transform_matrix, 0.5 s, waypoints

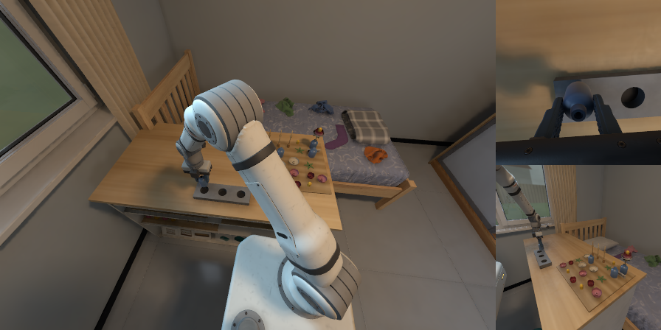R 386 449 86, 0 -1 -100, 6 -100 1, 38. Base. Camera -3 164 757, 60 11 -79, 17 -98 0
matrix: 0.998 0.059 0.003 0.386 0.059 -0.998 -0.009 0.449 0.002 0.009 -1.000 0.086; gripper: 0.038
base: 0.000 0.000 0.000

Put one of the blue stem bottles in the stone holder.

matrix: 0.998 0.057 0.000 0.375 0.057 -0.998 -0.009 0.444 -0.001 0.009 -1.000 0.084; gripper: 0.000
